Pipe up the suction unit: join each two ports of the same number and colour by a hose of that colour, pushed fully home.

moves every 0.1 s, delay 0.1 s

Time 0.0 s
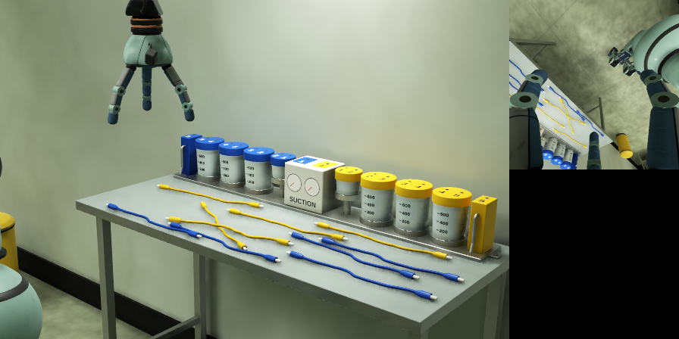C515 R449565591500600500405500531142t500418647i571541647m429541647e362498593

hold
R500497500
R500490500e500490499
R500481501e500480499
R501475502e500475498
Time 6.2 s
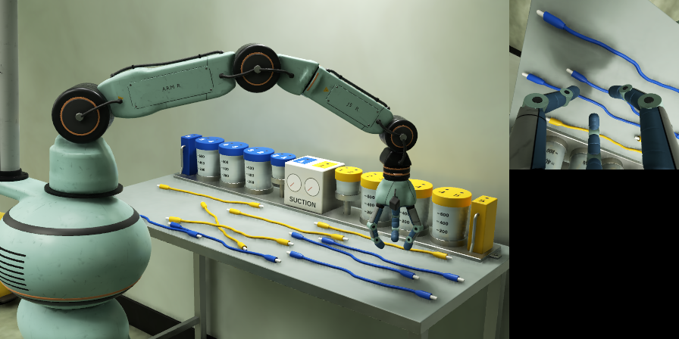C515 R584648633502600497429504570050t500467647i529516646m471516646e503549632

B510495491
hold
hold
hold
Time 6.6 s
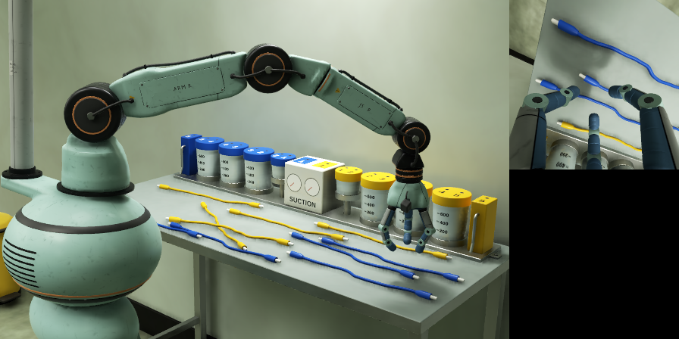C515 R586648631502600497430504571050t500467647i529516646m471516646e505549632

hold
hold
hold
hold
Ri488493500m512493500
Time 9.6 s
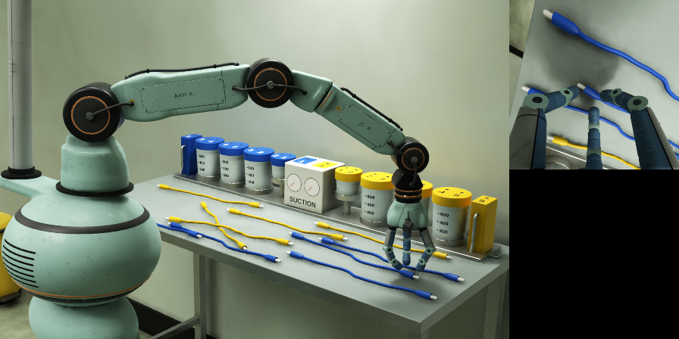C515 R587660629503600497426504567032t500467647i517509646m483509646e507557631

R500505500
R500506500500500500500
R500506500
R500506500
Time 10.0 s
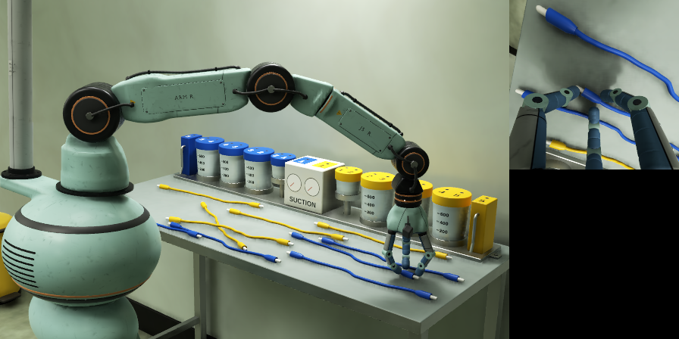C515 R586662629503600498426504567032t500467647i517509646m483509646e507560631

R500506500
R500506500
R500505500
hold
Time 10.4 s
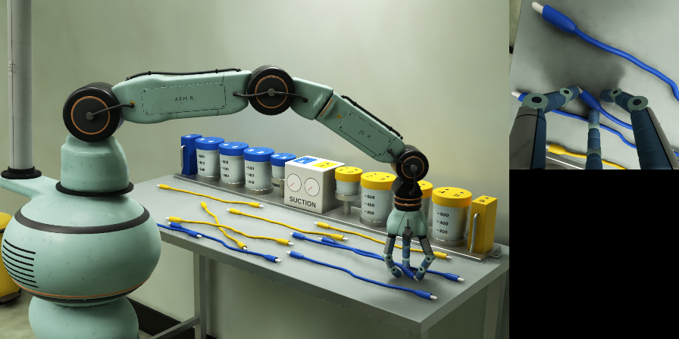C515 R587664629503600497426504567032t500467646i517509646m483509646e508561631

hold
hold
hold
hold
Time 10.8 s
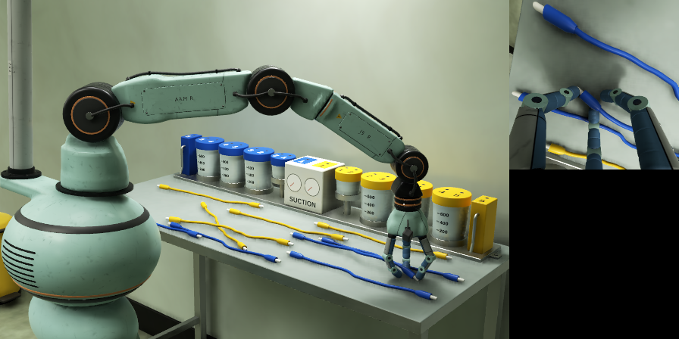C515 R587664629504600497426505567032t500467646i517509646m483509646e508561631

hold
hold
hold
hold
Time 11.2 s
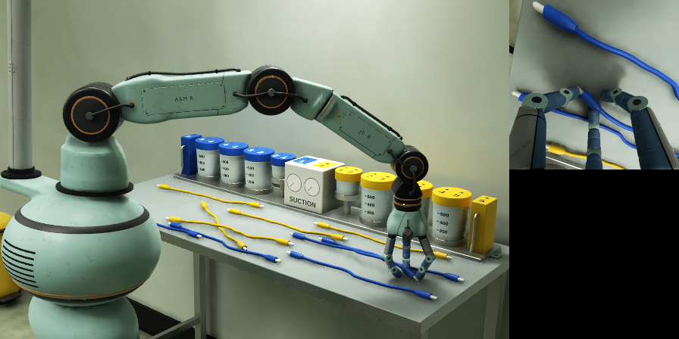C515 R587664629504600497426505567032t500467646i517509646m483509646e508561631

Ri495497500m505497500
hold
hold
Rm503499500
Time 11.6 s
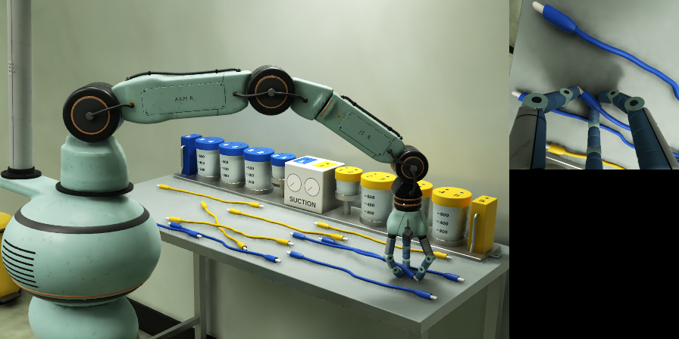C515 R587664629504600497426505567026t500467646i513507647m487507647e508561631

Rm504498499
Rm505498499
Rm506497498
Ri498500500
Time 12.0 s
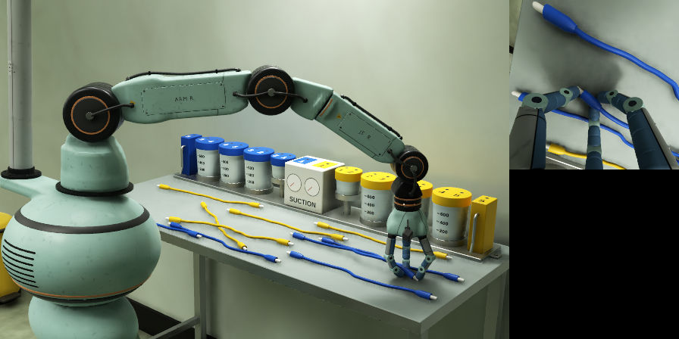C515 R587664629504600497426505567025t500467646i513507647m489507647e508561631

hold
Ri496500499m504497497
hold
hold
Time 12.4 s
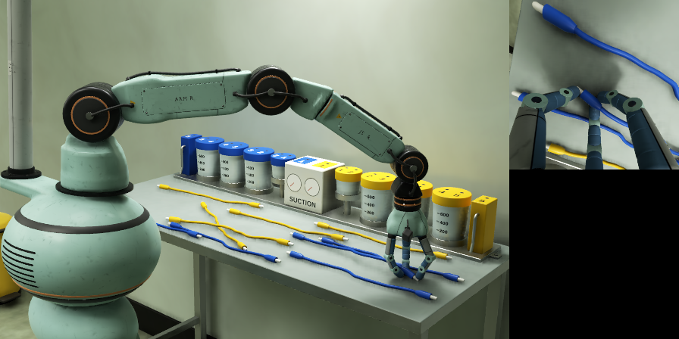C515 R587664629504600497426505567024t500467646i512507647m489507646e508561631

hold
hold
hold
R499501501496500495500
R498499502490500489500
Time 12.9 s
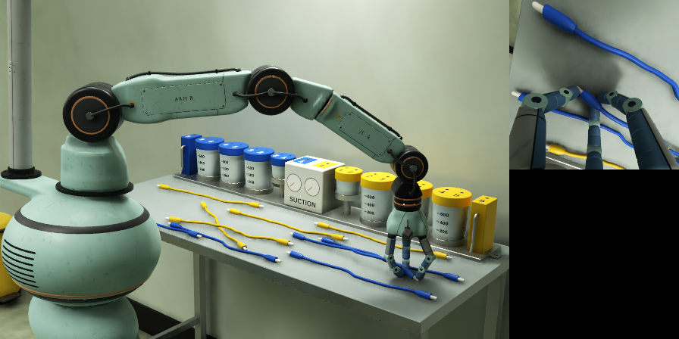C515 R587664629504600496426506567024t500467646i512508647m489507646e507558632

R496498503485500484500
R496498503483500481500i501499500m497502502
R496498504484499481500i501498499m495504503
R497499504485499483500m494505503
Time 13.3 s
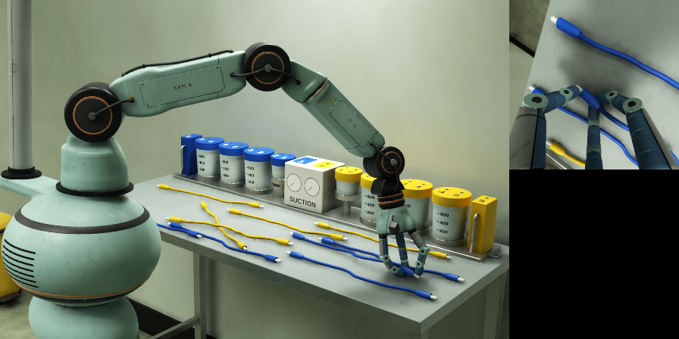C515 R586663629528592474431538562024t500466647i512507647m489506646e504546641

R497501504485500483500m499502501
R497502504484500482500i499500500m502499499
R498502503485500483500i499501501m504497498
R500500502492500490500m506497497
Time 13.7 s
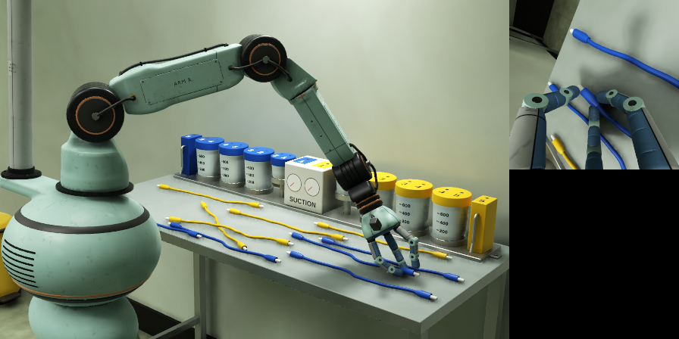C515 R585663630550574455444567549026t500467647i512506646m487508648e502548650

R501499500497500496500i499501500m506497496
Ri498501499m506497496
Ri496501498m504499497
Ri495500498m502501500
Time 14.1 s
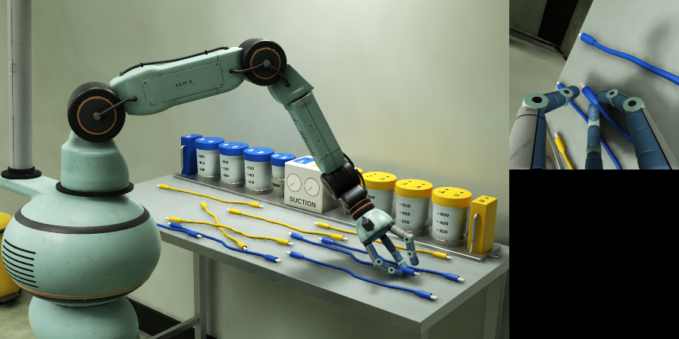C515 R586663630554569452449573546024t500467647i514507647m490505645e502549651

Ri493499497m500503502
Ri492498497m498505504
hold
hold
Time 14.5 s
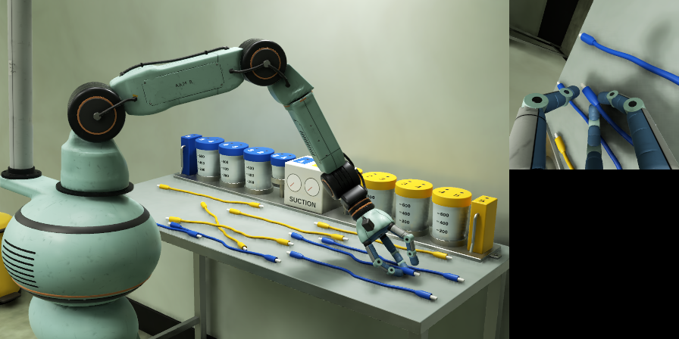C515 R586663630554569451449573546025t500467647i510507646m487508648e502549651

hold
hold
hold
R499500499506501490500t500508500i502500501m504496498
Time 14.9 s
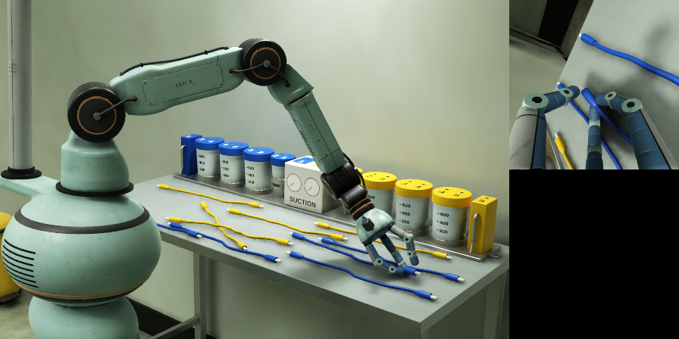C515 R586663630554569451449573546024t500467647i509507646m486509649e502548651

R498499499512501481500t500512500
R498499499516500480500t500512500i502500501
R499498499518500482500t500512500m503498498
R499496500519500483500t500501499i495497498m507497497
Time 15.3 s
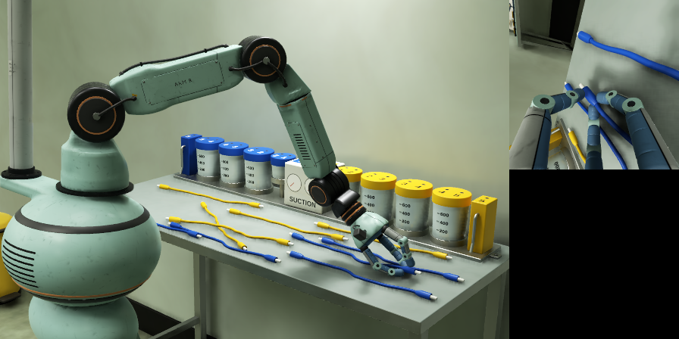C515 R585662630570561463468574559016t500479647i512506647m488506648e502546648

R499495500518500485500t500507495i485492491m517491490
R499497501512500491500t500513491i476487483m525486482
R500499500505500496500t500520489i470484477m531484476
Rt500520489i468485475m532484474
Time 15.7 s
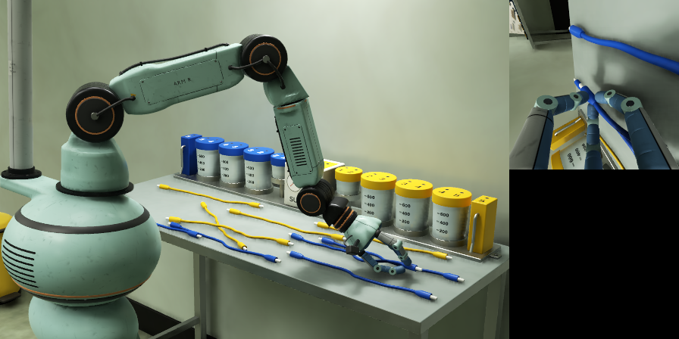C515 R585660630580554475480565574009t500483644i511503646m491503646e503546644

Ri468485475m532484474
R500499500
R500497500
R500493500m532484473
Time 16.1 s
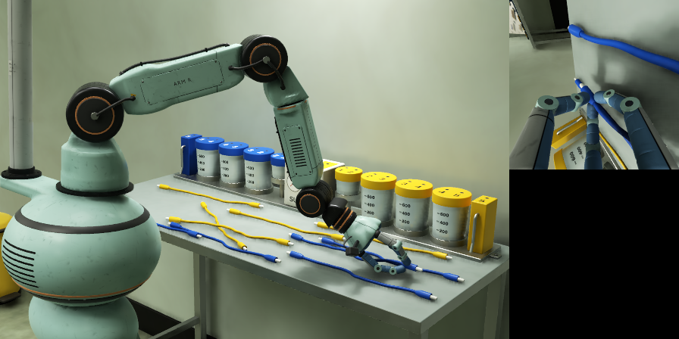C515 R585660630581553475480565574008t500484644i511502646m491502646e503545644

R500490500
R500488500
R500487500
R500492500
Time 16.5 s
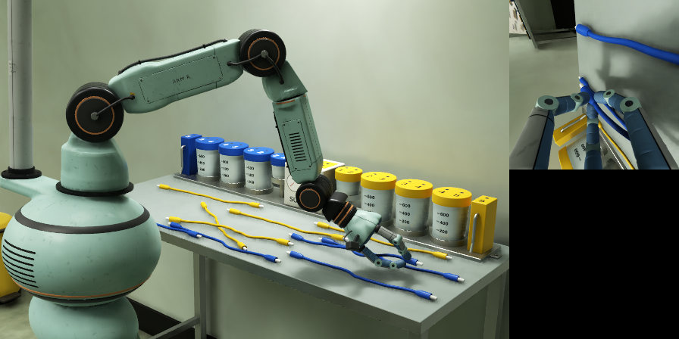C515 R585655630581553475481565574008t500484644i511502646m491502646e501541644

hold
hold
hold
R493496508499500503500
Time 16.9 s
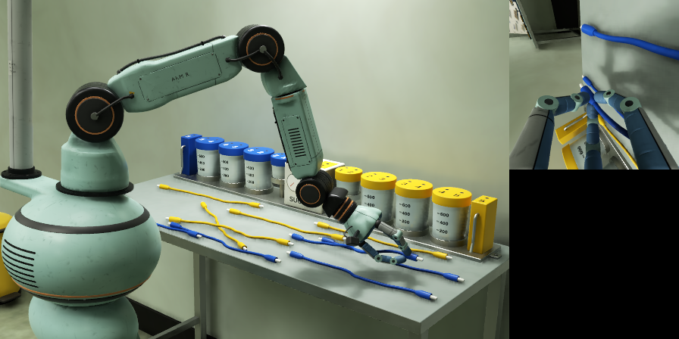C515 R585654630581553475480565574008t500484644i511502646m491502646e501540644

R484492517498500505500
R475487526497501508500
R469485533497502509500
R466483536500502507500
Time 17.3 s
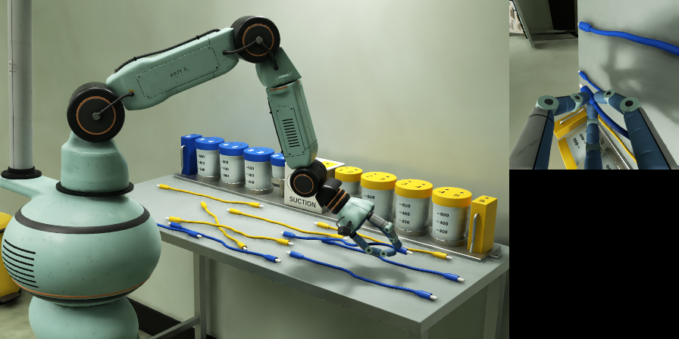C515 R577650638575559472475565572008t500484644i511502646m491502646e495531652

R464482536504502505500
R464482535508503502500
R464482536511504500500
R465482535512504499500
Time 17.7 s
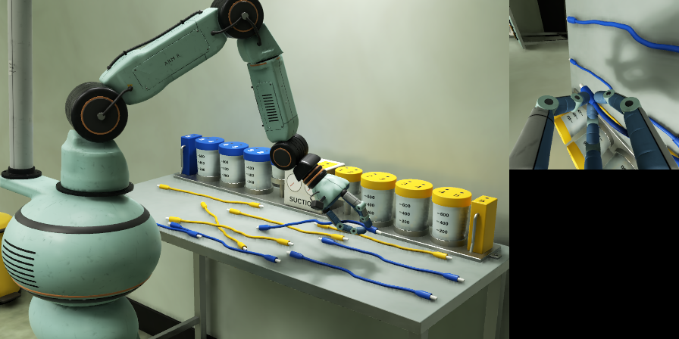C515 R562643654571565475475558578008t500484644i511502646m491502646e485520661

R465482535513504498500
R464482535513504498500
R465482534513504498500
R465482535513504498500
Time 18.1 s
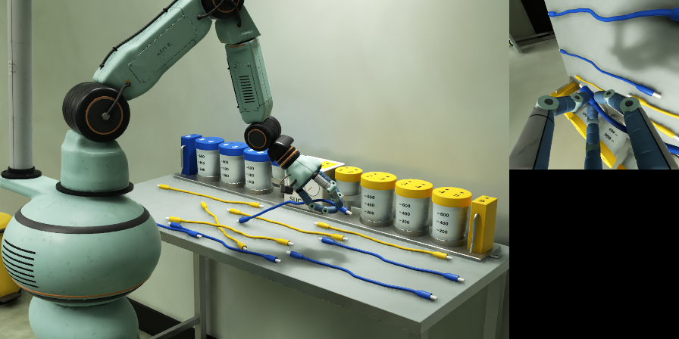C515 R547635670572567483481543588008t500484644i511502646m492502646e473510667

R465483535512504499500
R465484535512504499500
R464484536512504500500
R465485535510503501500
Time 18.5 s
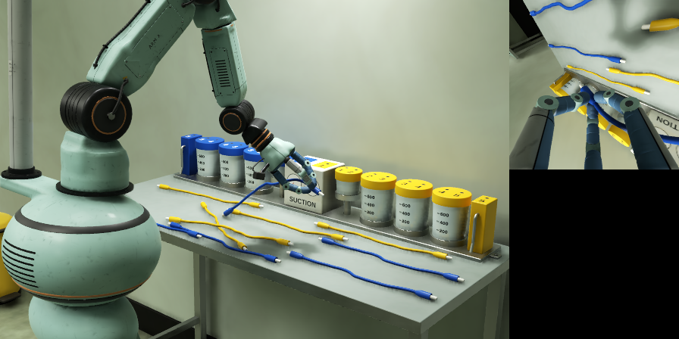C515 R531627686573567491488526596008t500484644i511502646m492502646e460503672

R465486536510502501500
R465487536509502501500
R464488536509502502500
R464488537509502503500
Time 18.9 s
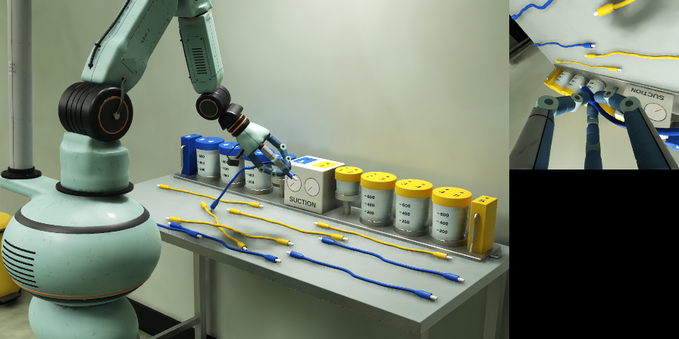C515 R516621702573569498491511599008t500484644i511502646m492502646e448498675

R465489535507501504500
R465489536507501505500
R464489537507501505500
R465490536506501505500
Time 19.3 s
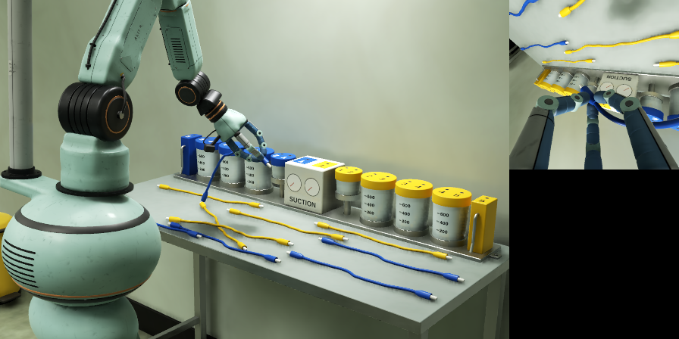C515 R500617719568573505494499600008t500484644i511502646m492502646e438495676

R465491537506500505500
R464491537506500505500
R465491536506500505500
R464491537506500506500
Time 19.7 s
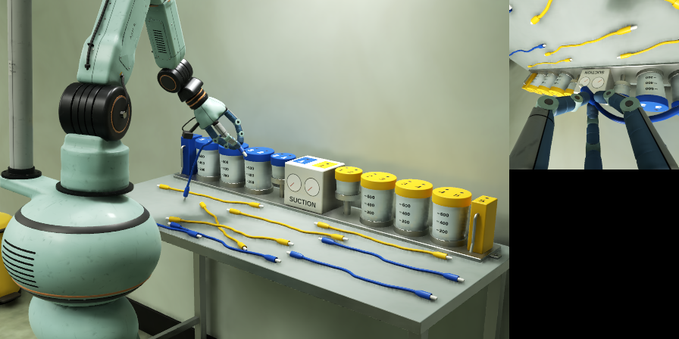C515 R484612735563577511495490599008t500484644i511502646m492502646e431495678

R466491535506500505500
R472493529505500504500
R481495519503500503500
R490497510502500502500
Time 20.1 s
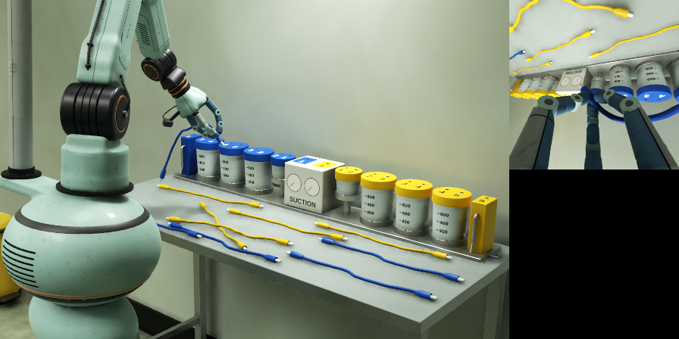C515 R470609749558580516496483598008t500484644i511502646m492502646e426495680

R497499504
R500500501
hold
hold
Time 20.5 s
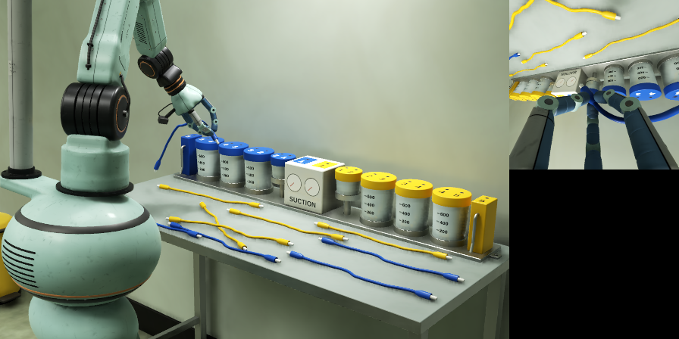C515 R468609751557580517496481598008t500484644i511502646m492502646e426495680

hold
hold
hold
B500502500
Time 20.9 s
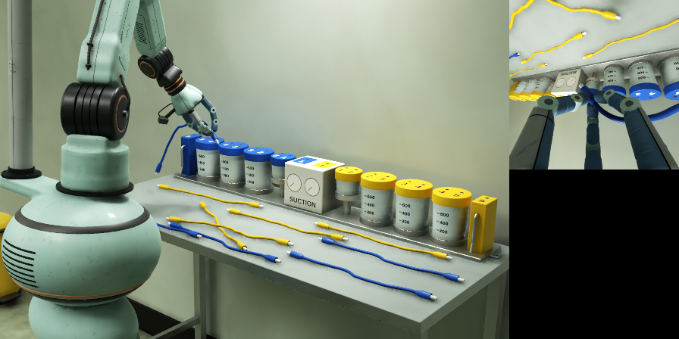C515 R468609751557580517496481598008t500484644i511502646m492502646e426495680

B501505500
B503510500
B504515499
B505519499
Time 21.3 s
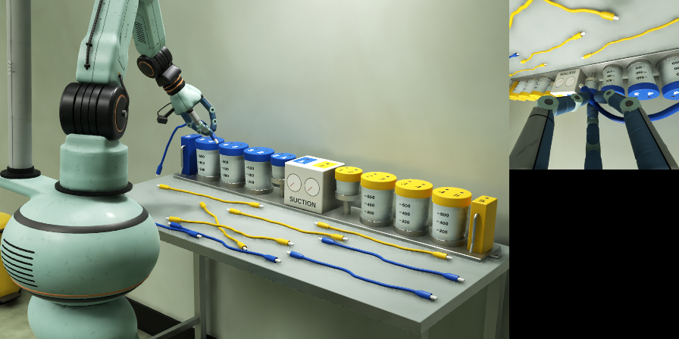C515 R467609753557580518496481598008t500484644i511502646m492502646e424495684

B505522499
B506526500
B507529499
B508532499
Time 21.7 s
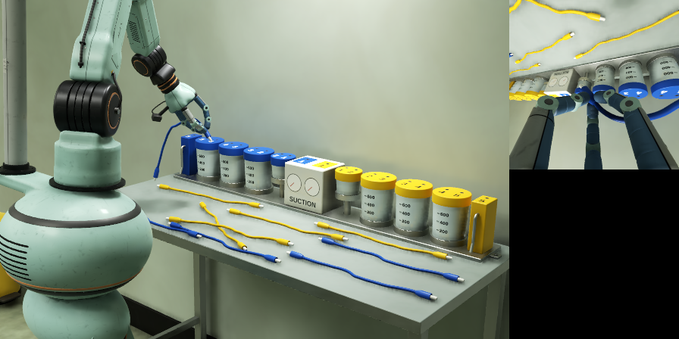C515 R461609761557580517497481598008t500484644i511502646m492502646e417495693

B508534499
B509535499
B509537499
B509538499
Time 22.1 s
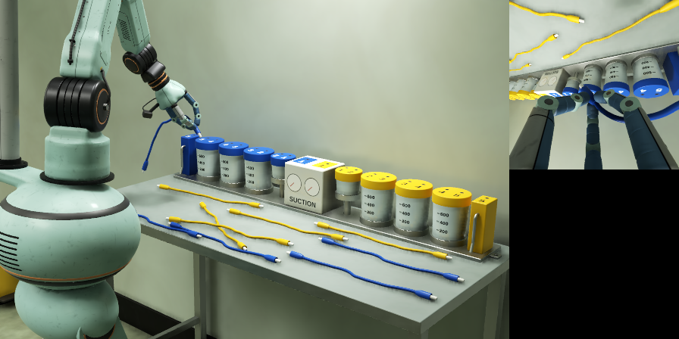C515 R452609774557580517497481598008t500484644i511502646m492502646e408495706

B509538499
B509537499
B509536499
B509535499
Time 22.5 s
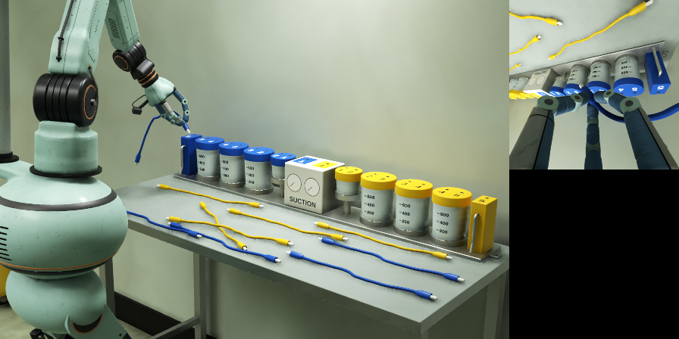C515 R443609788558580517497481598008t500484644i511502646m492502646e399495719

B508532499
B507530499
B507526499
B506523499
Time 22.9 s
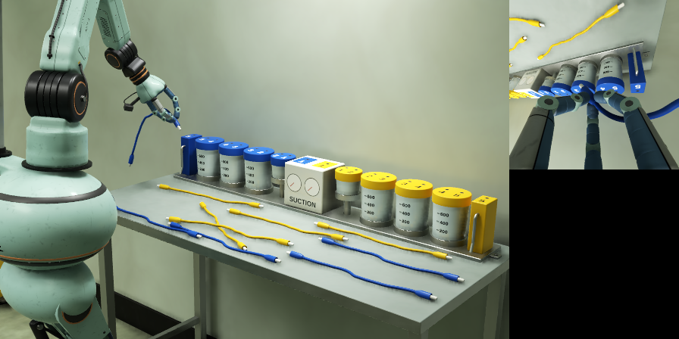C515 R435609800558580517497481598008t500484644i511502646m492502646e391495731

B505519499
B504515499
B502511500
B501507500
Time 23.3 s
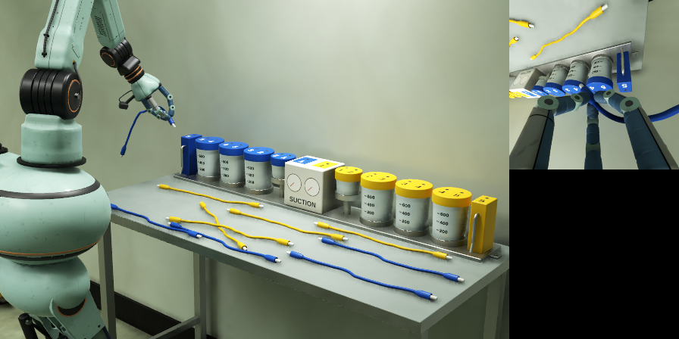C515 R431609806558580516498481598008t500484644i511502646m492502646e387495737

hold
hold
hold
hold
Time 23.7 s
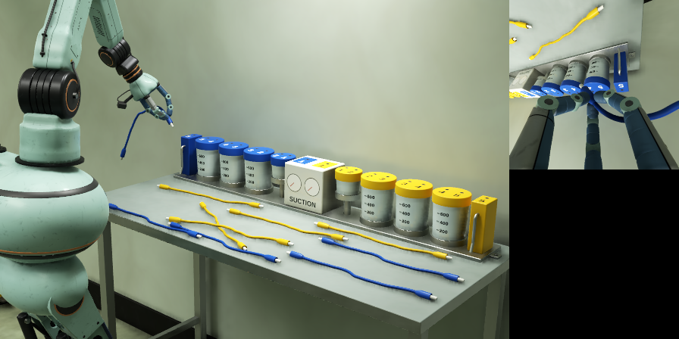C515 R431609807558580517498481598008t500484644i511502646m492502646e387495737

hold
hold
hold
hold
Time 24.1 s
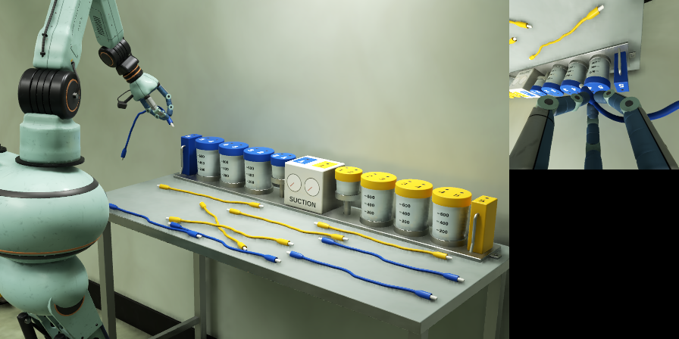C515 R431609807558580517498481598008t500484644i511502646m492502646e387495737

R505500502502496503500
R510501504503492506500
R514501504504490509500
R516502505505488511500
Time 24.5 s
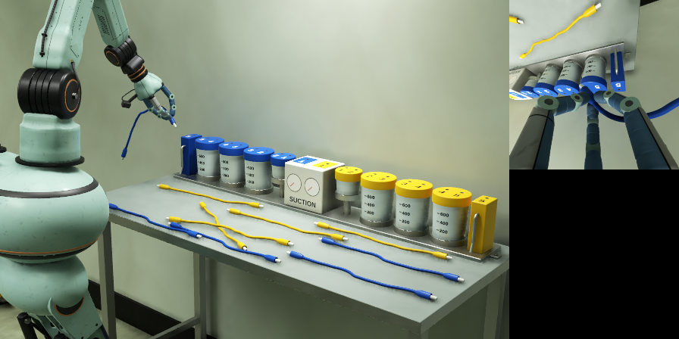C515 R434609808549583525490477597008t500484644i511502646m492502646e390494734

R517501506505487512500
R517501506505487511500
R514501506504490509500
R511500505504492506500
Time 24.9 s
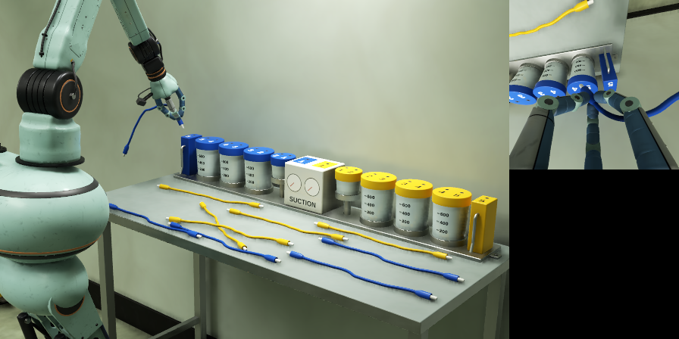C515 R441610811530588538478468592008t500484644i511502646m492502646e398494731

R509500504503493505500
R510501503503493506500
R512501503503492507500
R513501504503491507500
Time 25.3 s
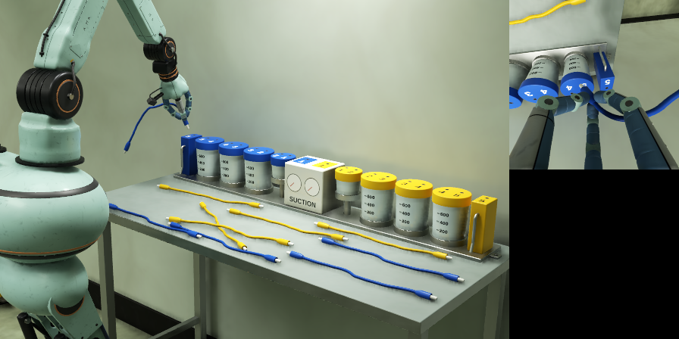C515 R445610813518588545471461588008t500484644i511502646m492502646e403495730

R512501506504490507500
R513501508504488509500
R515502509504486510500
R517503510504485509500
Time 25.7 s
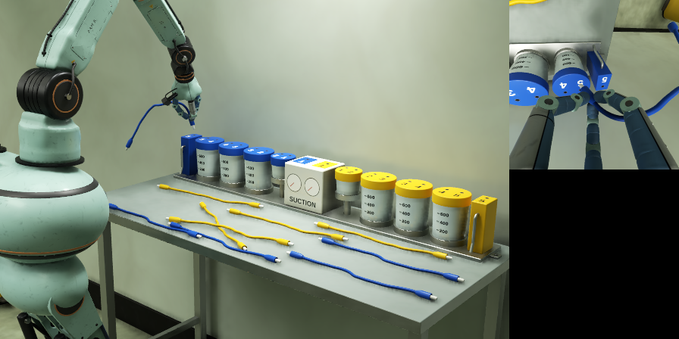C515 R450611816498586551462452579008t500484644i511502646m492502646e412500732

R517504511503485508500
R517505511503484508500
R517505511502484507500
R517505511501483506500
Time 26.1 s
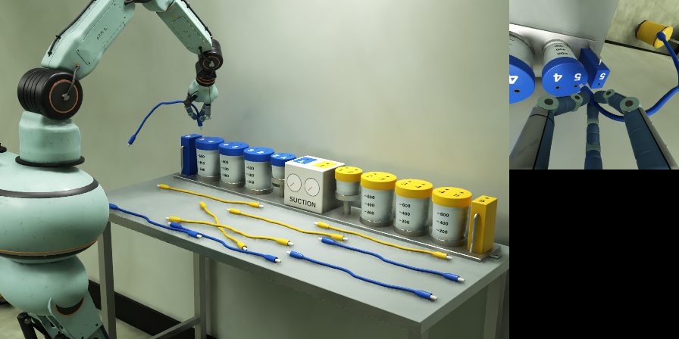C515 R457613821477583551450445567008t500484644i511502646m492502646e423511737

R515505510501484505500
R512505508501488505500
R508503505501492503500
R504502503501496502500
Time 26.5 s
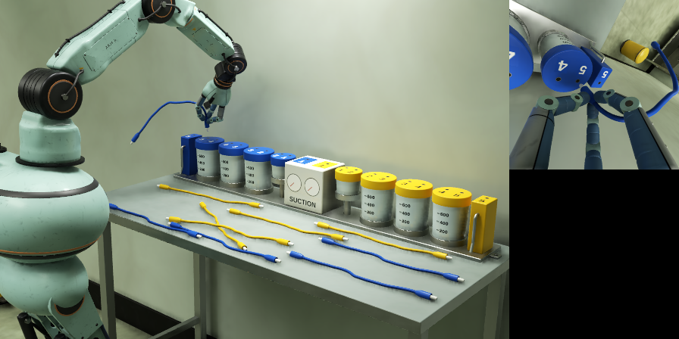C515 R462614824462580546442441556008t500484644i511502646m492502646e431523741

hold
R500500500500500500500
hold
hold
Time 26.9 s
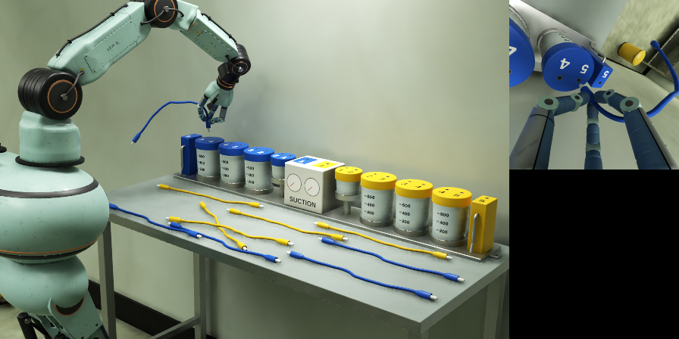C515 R463615824461580546442440555008t500484644i511502646m492502646e432524741

hold
hold
hold
hold
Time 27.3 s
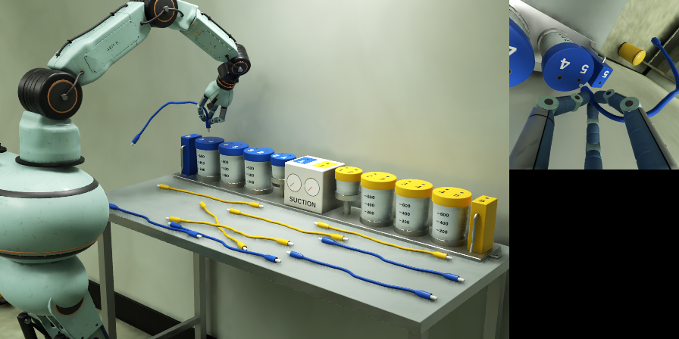C515 R463615824461580546442440555008t500484644i511502646m492502646e432524741

hold
hold
hold
hold
